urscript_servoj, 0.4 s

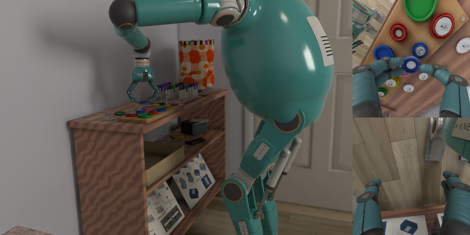R joints 12 6 -17 34 4 -23 -74, 107 -232 265, 0 1 -100, -3 100 1, 126, tips 0 -75 146, 12 74 147, -12 74 147. L joints 84 74 -78 120 -102 73 112, 421 235 773, 1 0 -100, 71 70 1, 30, tips 0 25 130, 12 -22 131, -12 -22 131. Torso joints 418. Base. Camera -443 1325 995, 53 -82 -20, -84 -54 -3
servoj([0.2113, 0.0977, -0.3039, 0.6013, 0.0730, -0.4055, -1.2905]) # right
rq_move(0) # right
set_thumb([0.000, -0.075, 0.146]) # right
set_index([0.012, 0.074, 0.147]) # right
set_middle([-0.012, 0.074, 0.147]) # right
servoj([1.4739, 1.2884, -1.3601, 2.0880, -1.7779, 1.2794, 1.9496]) # left
rq_move(195) # left
set_thumb([0.000, 0.025, 0.130]) # left
set_index([0.012, -0.022, 0.131]) # left
set_middle([-0.012, -0.022, 0.131]) # left
set_torso([0.418])
set_base([0.000, 0.000, 0.0000])

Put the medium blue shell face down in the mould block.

servoj([0.2107, 0.0977, -0.3037, 0.6025, 0.0722, -0.4064, -1.2900]) # right
servoj([1.4603, 1.2165, -1.3771, 2.2393, -1.8699, 1.3267, 2.0635]) # left
rq_move(225) # left
set_thumb([0.000, 0.019, 0.127]) # left
set_index([0.012, -0.018, 0.129]) # left
set_middle([-0.012, -0.017, 0.129]) # left
